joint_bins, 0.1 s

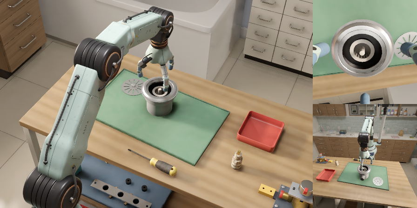R joints 20 33 67 3 71 -50, 553 -202 171, 0 0 -100, 87 49 0, 120, tips 0 -67 147, 59 34 147, -59 34 147. Torso joints 252. Base. Camera -659 -381 1277, 69 11 -71, 15 -99 0

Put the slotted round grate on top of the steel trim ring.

123 131 119 127 134 133 187 128 128 128 126 127 129 130 126 129 128 128 128 128
